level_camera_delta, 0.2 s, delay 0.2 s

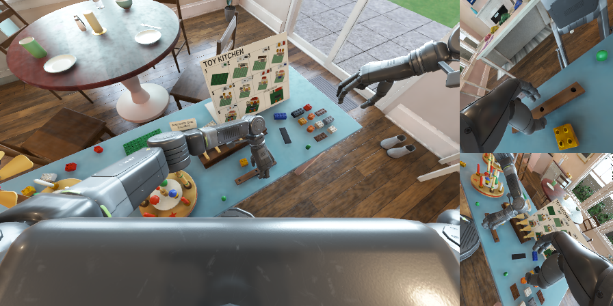R 377 373 375, 0 100 0, -91 0 42, 51, tips 15 14 124, 24 79 125, 6 80 125, -10 40 66, -21 39 60. L 119 674 271, 0 100 0, -49 0 87, 43, tips 15 -18 124, 24 -76 125, 7 -76 126, -10 -40 66, -21 -39 60. Base. Head 0 62. Camera 704, 0 89 47, 100 0 0

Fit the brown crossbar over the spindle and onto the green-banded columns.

R500500500500500500501t500500500i500500500r500500499l500500500 L501515500500500500488t500494500i500506500m500507500r500499499l500500500 B500500500
